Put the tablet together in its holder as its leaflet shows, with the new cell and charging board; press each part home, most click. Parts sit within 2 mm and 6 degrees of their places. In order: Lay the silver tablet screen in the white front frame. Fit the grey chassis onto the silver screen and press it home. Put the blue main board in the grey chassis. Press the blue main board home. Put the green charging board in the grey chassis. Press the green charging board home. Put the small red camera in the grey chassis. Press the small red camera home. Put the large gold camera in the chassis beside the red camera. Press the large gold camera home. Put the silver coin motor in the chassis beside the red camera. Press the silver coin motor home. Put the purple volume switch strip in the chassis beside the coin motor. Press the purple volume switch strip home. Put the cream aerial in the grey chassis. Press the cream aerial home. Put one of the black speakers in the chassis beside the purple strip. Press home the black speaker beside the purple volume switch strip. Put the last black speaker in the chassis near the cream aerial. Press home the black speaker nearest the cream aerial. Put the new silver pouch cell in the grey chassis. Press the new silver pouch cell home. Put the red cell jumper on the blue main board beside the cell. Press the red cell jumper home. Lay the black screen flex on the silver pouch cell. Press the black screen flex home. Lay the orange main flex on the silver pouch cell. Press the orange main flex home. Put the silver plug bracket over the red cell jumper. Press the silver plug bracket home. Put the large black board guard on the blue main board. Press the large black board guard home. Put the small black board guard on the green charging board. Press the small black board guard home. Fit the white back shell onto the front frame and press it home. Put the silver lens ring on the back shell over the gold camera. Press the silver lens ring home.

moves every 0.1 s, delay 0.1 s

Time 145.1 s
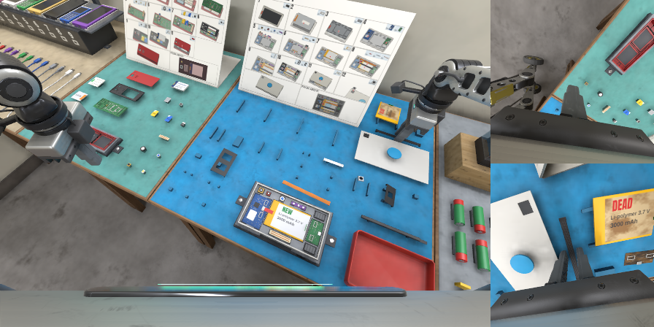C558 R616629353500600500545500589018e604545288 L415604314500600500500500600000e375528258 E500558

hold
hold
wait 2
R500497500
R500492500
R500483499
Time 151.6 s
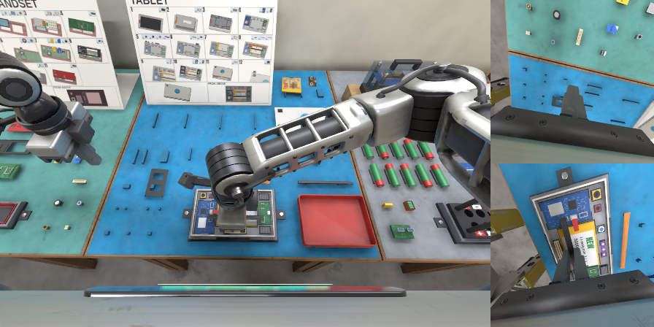C558 R495621288500600501501499600009e563551304 L415604314500600500500500600000e375528258 E500558

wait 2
R501505501500499501500
R502508501500499502500
R502508500
R501506500500500501500
R500504500
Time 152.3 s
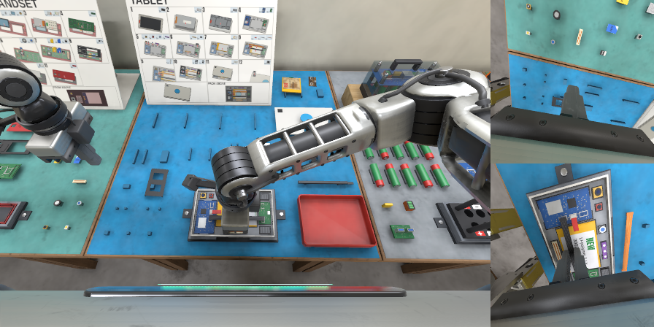C558 R495624288498600501500499600009e565552303 L415604314500600500500500600000e375528258 E500558

R500503500500500500505
hold
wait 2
R500500499
R500498499
R500496499
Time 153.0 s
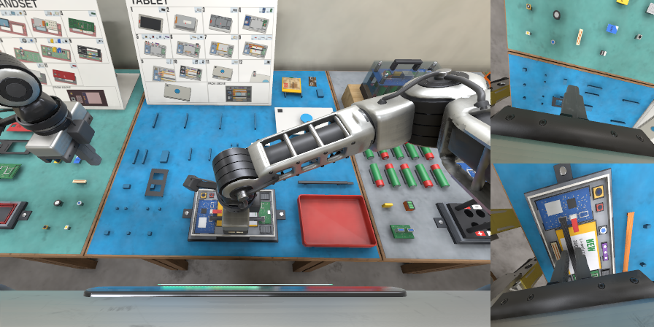C558 R496625288498600501500499600014e565552303 L415604314500600500500500600000e375528258 E500558

R500496500
hold
hold
hold
R500500501500500500486
hold
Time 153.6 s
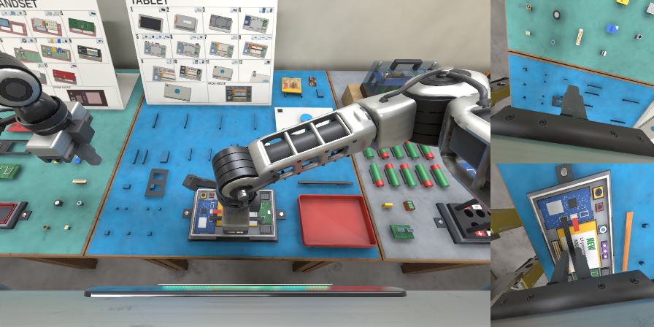C558 R496624288498600501500499600011e565552303 L415604314500600500500500600000e375528258 E500558

hold
hold
R500501500
R499503500499500498500
R499504499
R500505499
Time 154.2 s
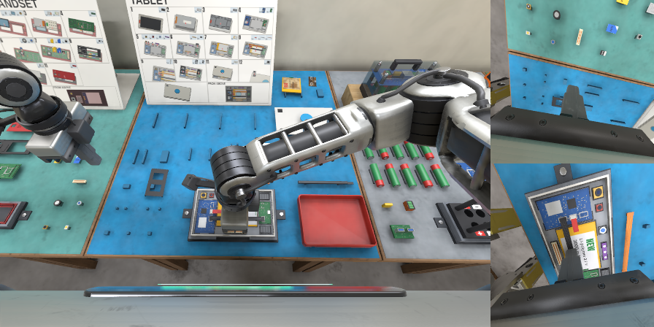C558 R495624288500600500500500600000e564552303 L415604314500600500500500600000e375528258 E500558

R500507499
R500509499
R500509499
hold
R500507499
R500504499
R500502499
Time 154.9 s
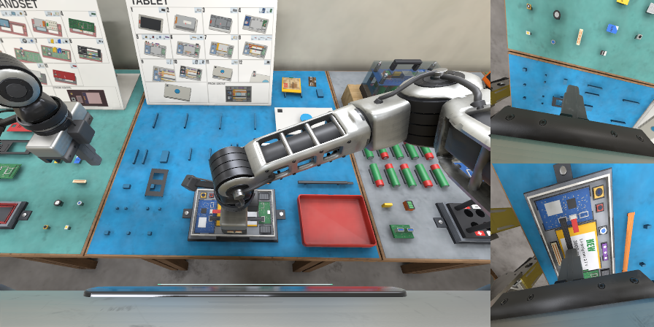C558 R495625288500600500500500600000e564552303 L415604314500600500500500600000e375528258 E500558

hold
hold
R500498499
R500494500
R501487506
R502482514500501500518
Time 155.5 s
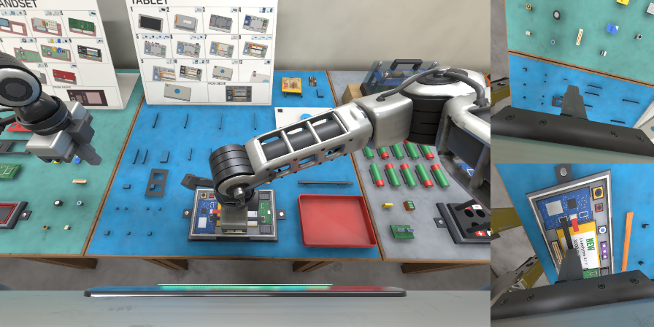C558 R496622289500600500500500600000e564551304 L415604314500600500500500600000e375528258 E500558

R506487532500502500500
R509495546500503500500
R509500549500504500500
R507501542500504500500
R506501530
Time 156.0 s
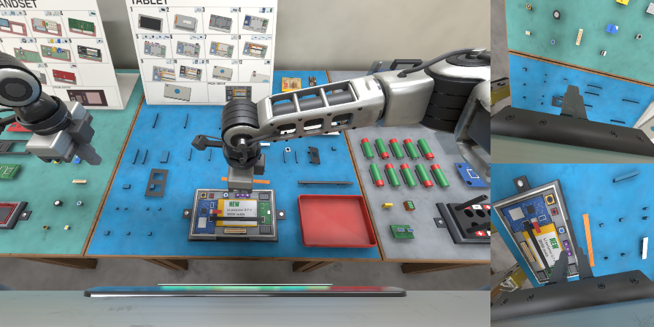C558 R499619310500600499506501600018e569546305 L415604314500600500500500600000e375528258 E500558

R504501518501501500500
R501500509501501500500
R500500504
R500500501
hold
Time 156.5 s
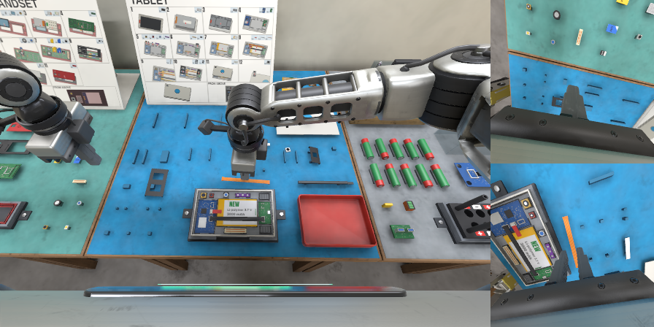C558 R500619315500600500508500600018e569546305 L415604314500600500500500600000e375528258 E500558

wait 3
R500509500
R500518500
R500521500
R500518500
R500513500
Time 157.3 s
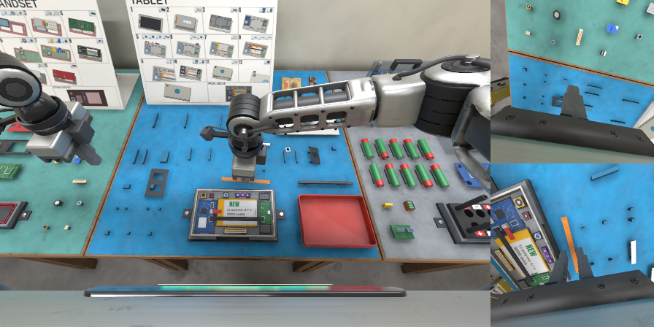C558 R500626315500600500508500600018e568550304 L415604314500600500500500600000e375528258 E500558

R500508500
R500505500
hold
hold
R500500500500499500490
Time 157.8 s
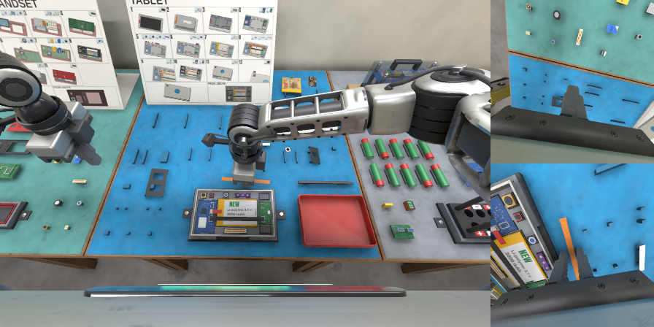C558 R500629315500600500508500600018e567551303 L415604314500600500500500600000e375528258 E500558

hold
hold
hold
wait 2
R500497500
R500492500
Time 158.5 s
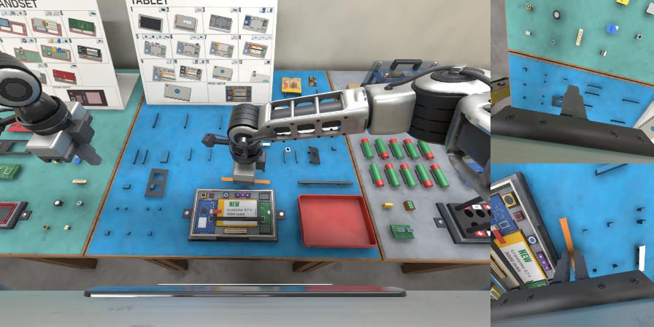C558 R500629315500600500507500600009e567551303 L415604314500600500500500600000e375528258 E500558

R500484500
R499478496
R495477481500498500500e501487504
R491481466500497500500
R489491460500496500500
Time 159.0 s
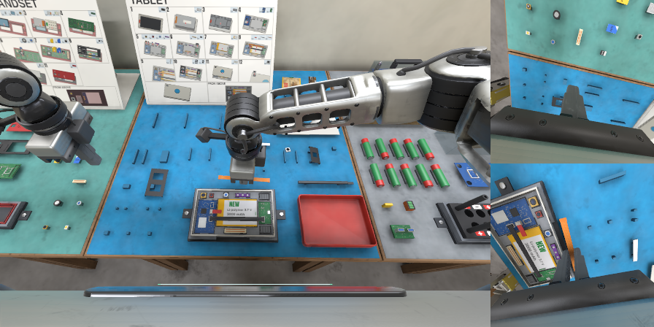C558 R498618308500600501504499600009e568545305 L415604314500600500500500600000e375528258 E500558

R490501464500496500500
R494508476
R497510489
R499507496499500500500
R499504498
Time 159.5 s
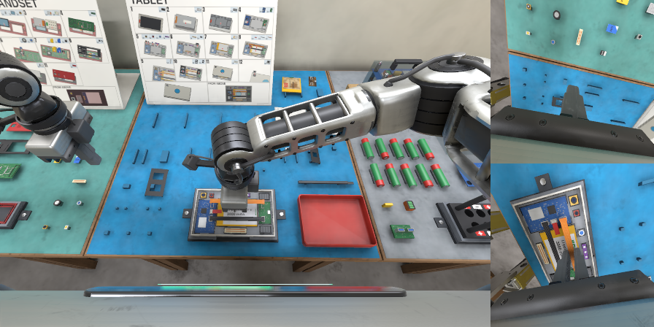C558 R495621297500600500501500600009e565548305 L415604314500600500500500600000e375528258 E500558

hold
hold
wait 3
R501503501
R501507501500500501500
R501508500
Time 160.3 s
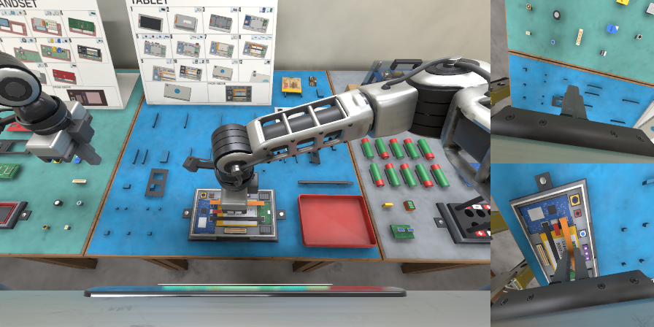C558 R495623297499600500501500600009e565549304 L415604314500600500500500600000e375528258 E500558

R500506500
R500504500
R500502500500500500505
R500501500
hold
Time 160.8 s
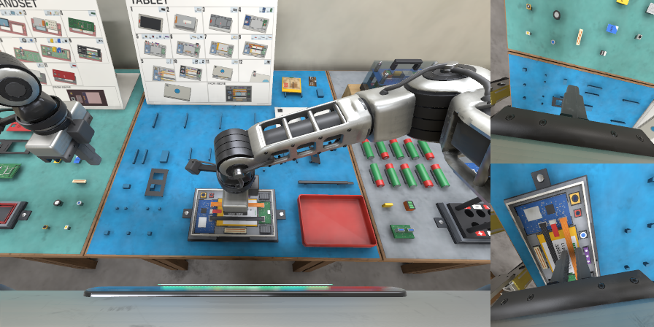C558 R495625297499600500501500600014e565550304 L415604314500600500500500600000e375528258 E500558

hold
hold
R500497500
R500495500
R500496500
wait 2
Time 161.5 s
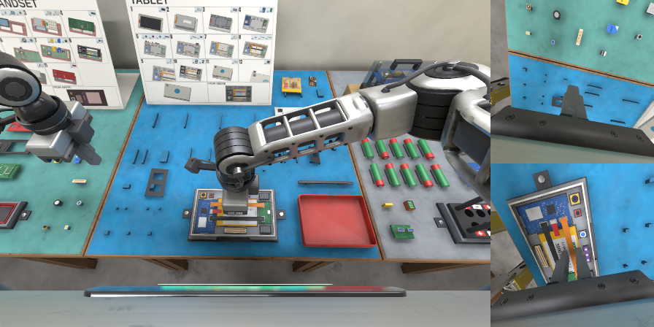C558 R495623297499600500501500600014e565550304 L415604314500600500500500600000e375528258 E500558

R500500500500500500486
hold
hold
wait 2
R500502500500499499500
R500504500
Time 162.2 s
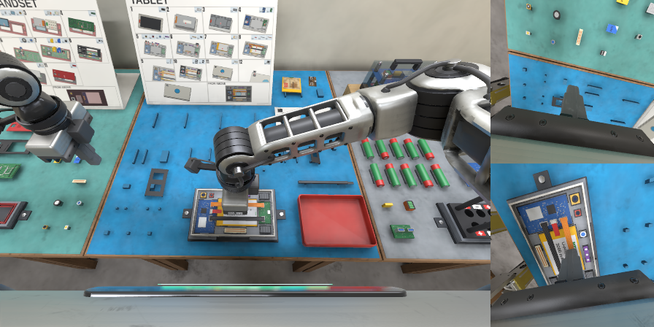C558 R495623297499600500501500600000e565550304 L415604314500600500500500600000e375528258 E500558

R500505500
R500505500
R500507500
R500509500
hold
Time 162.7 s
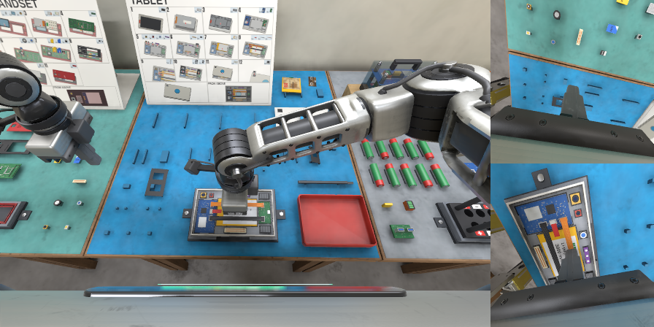C558 R495625297500600500500500600000e564550304 L415604314500600500500500600000e374528258 E500558

hold
R500505500
R500501500
hold
R500501500
hold
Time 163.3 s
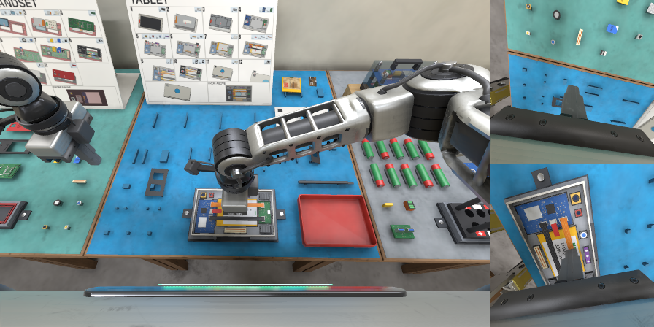C558 R495624297500600500500500600000e564550304 L415604314500600500500500600000e375528258 E500558

hold
R500498500
R500493501
R502486505500496500500
R504482510500490500540
R507486521500481500540
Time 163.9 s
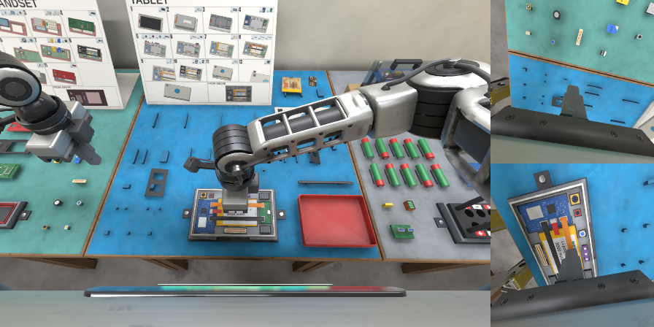C558 R496620298500600500496500600000e566547305 L415604314500600500500500600000e375528258 E500558

R510494530500472500540
R511499535500468500524
R512500535500467500500
R512500535500467500500
R512499536501466500500
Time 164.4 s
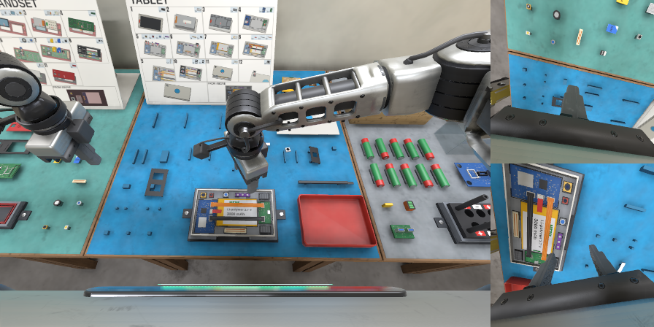C558 R501618315500600500446500584063e570541306 L415604314500600500500500600000e375528258 E500558

R512499536501466500500
R512500535500466500500
R512500535500466500500
R511499534500467500500
R510499531500471500500
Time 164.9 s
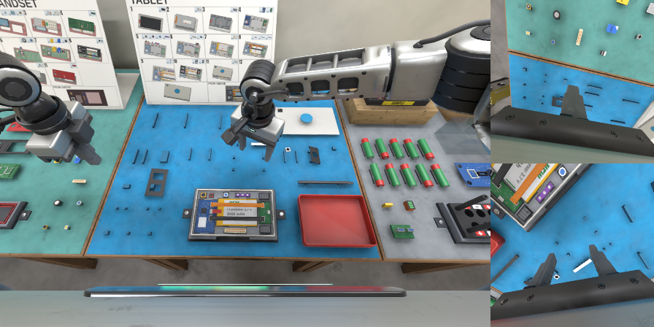C558 R508617334500600500407500536063e570539306 L415604314500600500500500600000e375528258 E500558

R508500526500475500500
R506501518500482500500
R504500511501489500500
R502500506501494500500
R501500503500497500500
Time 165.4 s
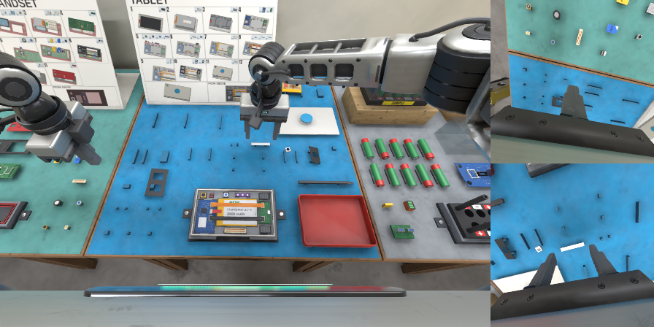C558 R511617344500600500400500502063e568539306 L415604314500600500500500600000e375528258 E500558

hold
hold
hold
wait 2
R500508500
R500517499
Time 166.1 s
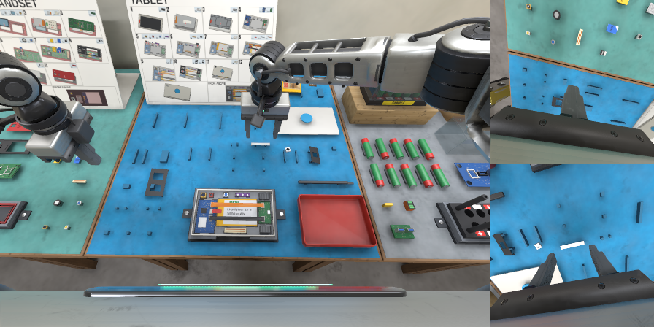C558 R511618345500600500400500501063e567540306 L415604314500600500500500600000e375528258 E500558

R500520499
R500518500501499500500
R500513500
R500508500500500500500
R500504500
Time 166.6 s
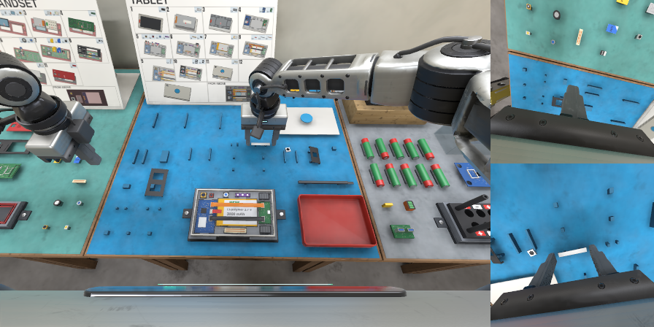C558 R511626345500600501400500500063e565545306 L415604314500600500500500600000e375528258 E500558

R500502500
hold
R500500500500500500488
hold
R500500500500500500495
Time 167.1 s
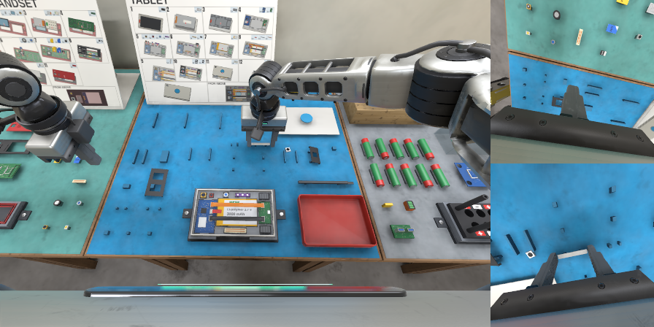C558 R511627345500600500400500500054e565545306 L415604314500600500500500600000e375528258 E500558

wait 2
R500497500
R500492499
R498482497500503500500
R495475493500507500500
R488480480500517500500
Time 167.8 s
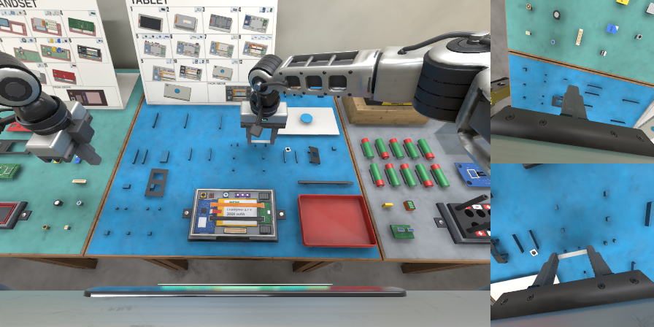C558 R510620343500600501400500505054e567541306 L415604314500600500500500600000e375528258 E500558

R481489468500528500500
R477496462500533500500
R476499461500534500500e493499501
R476500460499535500500e490501501
R476500460499535501500e487503501
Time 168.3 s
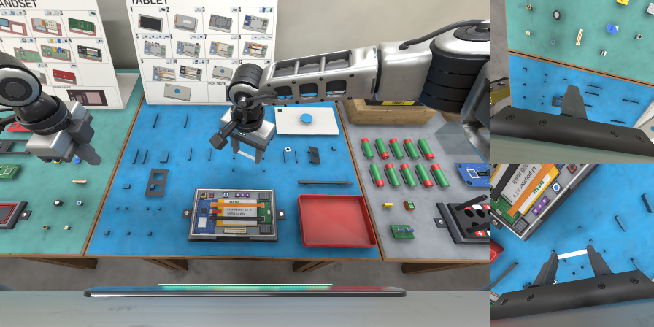C558 R499618324500600501419500559054e565540307 L415604314500600500500500600000e375528258 E500558

R476500460499535500500e486507500
R476500461500535500500e483508500
R475500461500535500500
R476500461500534500500
R479501465500531500500
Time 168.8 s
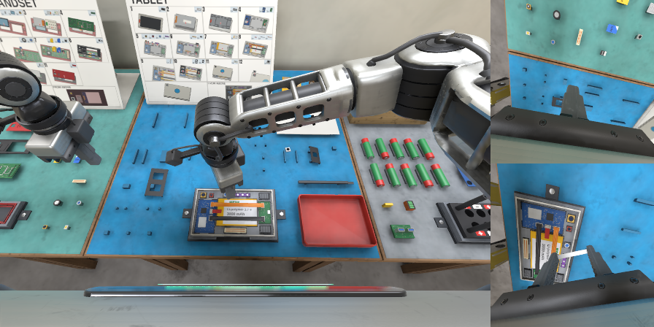C558 R486617302500600500470500596054e555544306 L415604314500600500500500600000e375528258 E500558

R482503470500527500500
R488506480499518501500
R494509490500510501500
R497508496500505500500
R498504498
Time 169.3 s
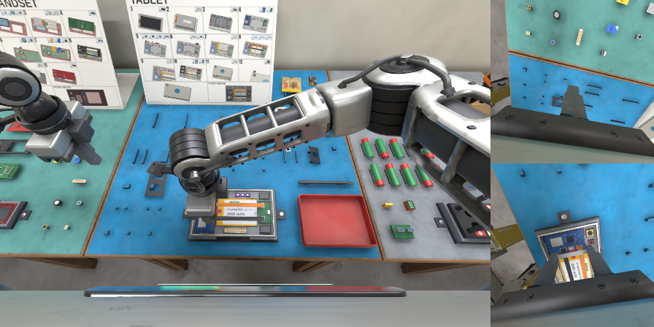C558 R480621292500600500500500600054e549549305 L415604314500600500500500600000e374528258 E500558

R500501500
R501500500500500500500
hold
R500500500
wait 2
R499504500500500501500
R499508501501500502500
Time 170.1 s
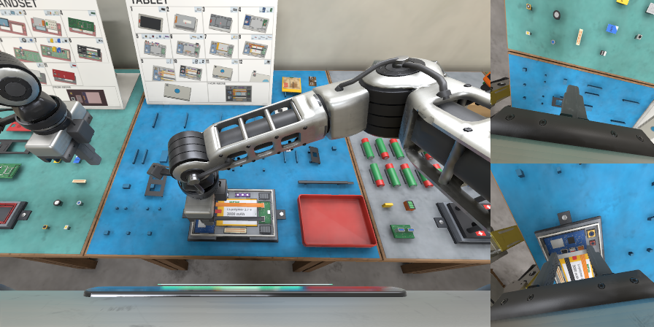C558 R480621292500600500500500600054e549549305 L415604314500600500500500600000e375528258 E500558

R500509501
R500507500
R500504500
R500502500500500500510
R500501500500501500504
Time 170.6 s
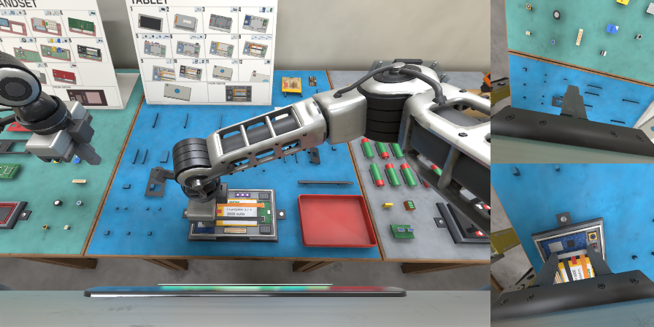C558 R480624293498600501500499600057e549551304 L415604314500600500500500600000e375528258 E500558

hold
R501498501
R501495500
hold
hold
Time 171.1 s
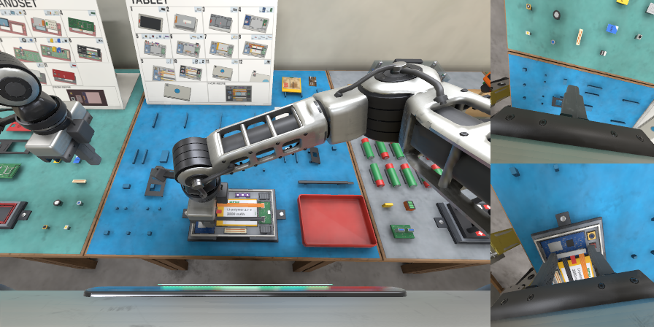C558 R480623293498600501501499600058e550550304 L415604314500600500500500600000e375528258 E500558

hold
R500500500500499500466
hold
R499500500500500500500
hold
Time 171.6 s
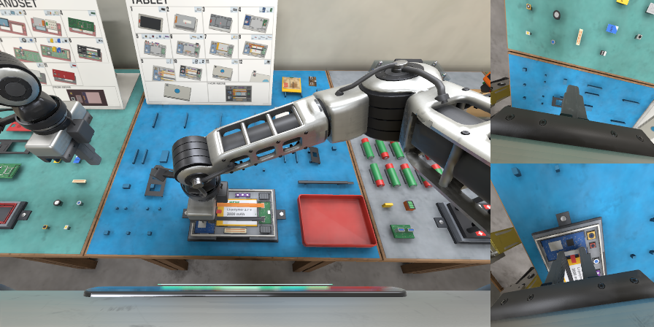C558 R480623293498600501500499600024e550550304 L415604314500600500500500600000e375528258 E500558

R500501499499500499500
R500502499
R500504500499500499500
R500506501
R500508500
